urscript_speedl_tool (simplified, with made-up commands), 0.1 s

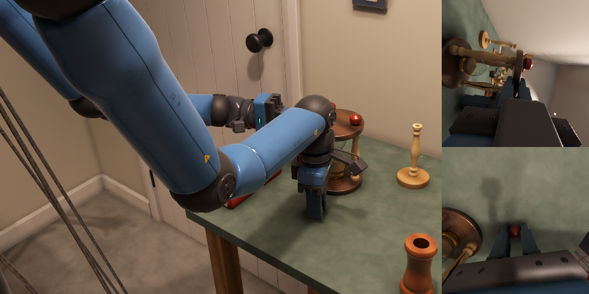R 116 702 862, 0 100 1, -39 0 -92, 24. L 126 572 1001, 90 0 -44, 0 -100 0, 13. Base. Camera 718, -6 52 85, 99 12 0

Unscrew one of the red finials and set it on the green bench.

right: speedl(in_tool([-0.001, 0.000, 0.008, -0.01, 0.03, 0.02]), a=5)
right: rq_move(146)
left: speedl(in_tool([0.000, 0.000, 0.000, 0.00, 0.00, 0.00]), a=5)
left: rq_move(254)
set_base([0.000, 0.000, 0.00])
